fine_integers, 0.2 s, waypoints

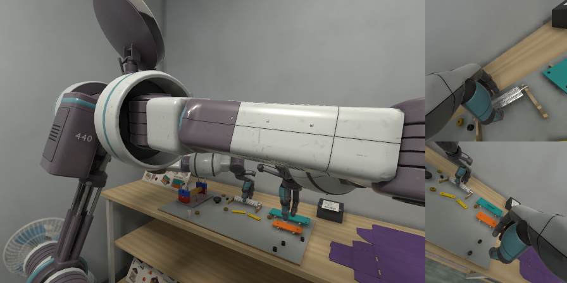R 528 -355 176, -1 0 -100, 99 15 0, 29, tips 21 33 153, 30 83 155, 6 82 154. L 792 -6 54, 0 0 -100, -99 -17 0, 44, tips 21 -26 153, 30 -90 155, 6 -90 154. Camera -242 -659 550, 73 67 -14, 68 -73 4
52780,-35526,17626,-20429,-23783,16,2932,2118,3307,15306,3028,8310,15492,567,8247,15426,79212,-562,5430,23975,-20293,-40,4366,2088,-2608,15293,3002,-8993,15476,606,-9036,15447

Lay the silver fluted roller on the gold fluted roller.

52787,-35525,17642,-20372,-23925,-62,2918,2109,3327,15302,3028,8363,15501,567,8241,15430,79248,-546,4175,24050,-20368,48,4371,2102,-2579,15296,3028,-8969,15473,629,-9010,15443
